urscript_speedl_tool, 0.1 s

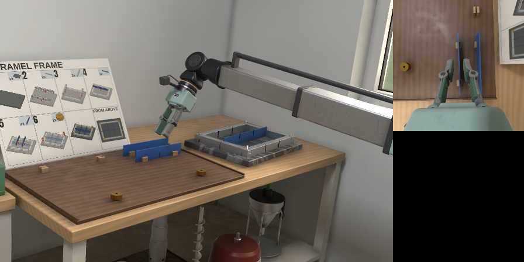R -60 425 1551, -40 82 -40, -70 0 71, 21. Base. Camera 521, 2 26 97, 100 -9 0

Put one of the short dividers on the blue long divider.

speedl(in_tool([0.000, 0.000, 0.000, 0.00, 0.00, 0.00]), a=5)
rq_move(199)
set_base([0.000, 0.000, 0.00])
